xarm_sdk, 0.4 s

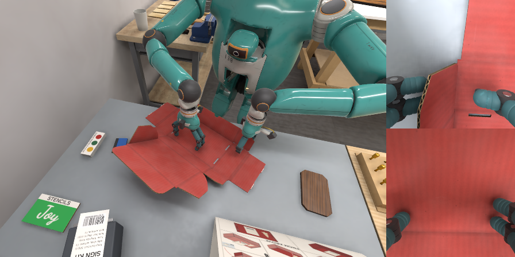R 486 -26 19, 8 2 -100, 1 100 2, 94, tips 0 -56 145, 12 56 146, -12 54 147. L 378 177 23, 0 0 -100, 100 -10 0, 45, tips 0 32 129, 12 -30 131, -12 -30 131. Base. Camera 830 215 607, -54 -34 -78, -56 83 2
right.set_servo_cartesian([486.0, -26.4, 18.8, 178.9, 4.6, 179.1])
right.set_gripper_position(632)
right.move_thumb(0.0, -55.8, 144.7)
right.move_index(11.5, 56.1, 146.4)
right.move_middle(-11.5, 54.0, 146.6)
left.set_servo_cartesian([377.7, 176.8, 23.2, -179.8, -0.3, 84.3])
left.set_gripper_position(303)
left.move_thumb(0.0, 31.7, 129.2)
left.move_index(11.5, -30.3, 130.7)
left.move_middle(-11.5, -30.5, 130.9)
base.move(0.0, 0.0, 0.0)

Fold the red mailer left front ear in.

right.set_servo_cartesian([484.0, -29.2, 3.2, 179.0, 4.4, 179.7])
right.set_gripper_position(531)
right.move_thumb(0.0, -50.3, 146.8)
right.move_index(11.5, 45.9, 148.5)
right.move_middle(-11.5, 54.5, 146.3)
left.set_servo_cartesian([428.3, 163.9, 46.2, -179.7, -0.3, 84.4])
left.set_gripper_position(304)
left.move_index(11.5, -30.2, 130.8)
left.move_middle(-11.5, -29.9, 130.9)
base.move(0.0, 0.1, 0.0)
